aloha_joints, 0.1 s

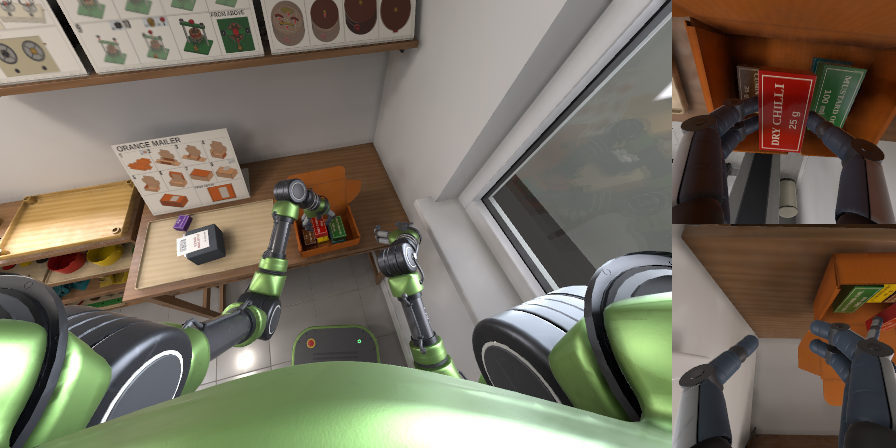R joints -16 -24 134 -47 -71 -74, 465 -198 993, 70 13 -70, -26 96 -8, 55, tips 0 -37 145, 12 35 146, -12 35 147. L joints -14 11 100 35 -90 123, 528 47 920, 0 0 -100, 22 -98 0, 43, tips 0 29 144, 12 -31 146, -12 -31 146. Torso joints 676. Base. Head -2 60. Camera 99 -3 1665, 50 -2 -87, -3 -100 0
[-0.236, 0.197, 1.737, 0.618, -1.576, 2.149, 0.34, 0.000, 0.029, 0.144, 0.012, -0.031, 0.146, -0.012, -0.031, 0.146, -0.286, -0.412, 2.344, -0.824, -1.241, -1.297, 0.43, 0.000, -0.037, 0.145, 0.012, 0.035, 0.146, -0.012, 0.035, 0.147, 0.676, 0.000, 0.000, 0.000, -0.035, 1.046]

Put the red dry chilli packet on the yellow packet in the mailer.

[-0.236, 0.176, 1.659, 0.619, -1.495, 2.091, 0.22, 0.000, 0.003, 0.135, 0.012, -0.007, 0.140, -0.012, -0.008, 0.139, -0.286, -0.412, 2.344, -0.825, -1.241, -1.296, 0.43, 0.000, -0.037, 0.145, 0.012, 0.035, 0.146, -0.012, 0.036, 0.147, 0.676, 0.000, 0.000, 0.000, -0.037, 1.044]
